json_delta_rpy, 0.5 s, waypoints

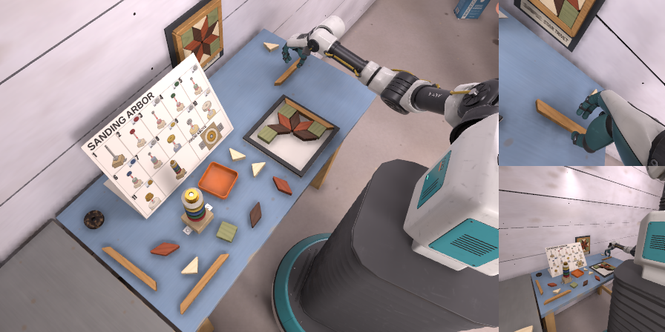R 536 -539 50, -1 0 -100, 98 -22 0, 31, tips 15 24 124, 24 70 125, 6 70 125, -10 40 66, -22 39 59. Base. Camera 270 437 1051, 19 -44 -88, -90 -44 3

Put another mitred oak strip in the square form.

{"arm": {"position": {"x": 0.0, "y": -0.6, "z": -1.4}, "rotation": {"roll": -0.2, "pitch": -0.2, "yaw": 0.0}, "thumb": {"thumb_x": 0.0, "thumb_y": -0.3, "thumb_z": -0.2}, "index": {"index_x": 0.1, "index_y": 0.2, "index_z": 0.0}, "middle": {"middle_x": 0.0, "middle_y": 0.7, "middle_z": 0.7}, "ring": {"ring_x": 0.0, "ring_y": 0.0, "ring_z": 0.1}, "little": {"little_x": 0.2, "little_y": 0.0, "little_z": 0.0}}, "base": {"forward": -0.1, "left": 0.2, "turn_left": 0.0}}
